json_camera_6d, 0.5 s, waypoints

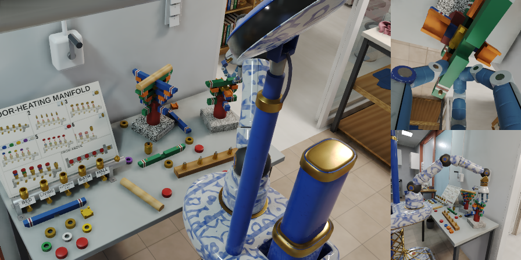R 152 -213 1827, -12 72 68, -36 -67 65, 10, tips 0 -18 146, 5 9 142, -5 9 142. Base. Camera 1964, 9 -76 -64
{"arm": {"position": [0.152, -0.213, 1.827], "rotation": [-0.926, 0.166, -0.338, -0.357, -0.674, 0.647], "gripper": 0.010, "thumb": [0.000, -0.018, 0.146], "index": [0.005, 0.009, 0.142], "middle": [-0.005, 0.009, 0.142]}, "base": [0.000, 0.000, 0.000]}

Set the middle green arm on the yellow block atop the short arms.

{"arm": {"position": [0.151, -0.209, 1.832], "rotation": [-0.926, 0.166, -0.338, -0.357, -0.674, 0.647], "gripper": 0.026, "thumb": [0.000, 0.014, 0.125], "index": [-0.021, -0.012, 0.116], "middle": [0.022, -0.012, 0.115]}, "base": [0.000, 0.000, 0.000]}
